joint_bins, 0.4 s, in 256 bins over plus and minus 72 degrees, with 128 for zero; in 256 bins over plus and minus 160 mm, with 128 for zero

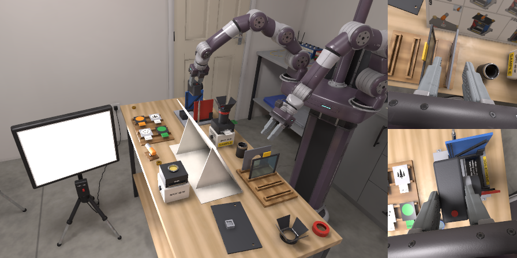R joints 28 42 13 73 -32 51 -84, 470 -512 258, -11 -40 -91, -97 25 1, 41. L joints -27 3 63 87 43 -11 147, 473 8 199, 56 -15 -82, -26 -97 0, 36. Torso joints 812. Base. Camera 1326 563 810, -53 -66 -53, -79 61 4

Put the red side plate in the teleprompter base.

132 153 122 104 130 130 121 85 128 127 129 128 127 128 128 98 128 128 128 128
